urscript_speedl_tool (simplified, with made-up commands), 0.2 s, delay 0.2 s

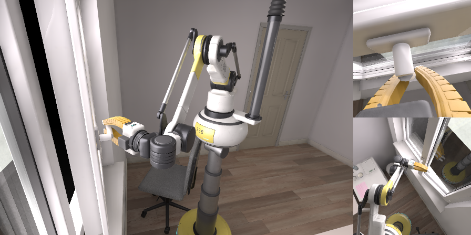R -234 267 567, -80 0 60, 0 -100 1, 12. Camera 1685, 2 37 93, 100 -4 0

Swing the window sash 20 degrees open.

speedl(in_tool([-0.089, -0.005, -0.034, 0.02, 0.26, 0.00]), a=5)
rq_move(248)
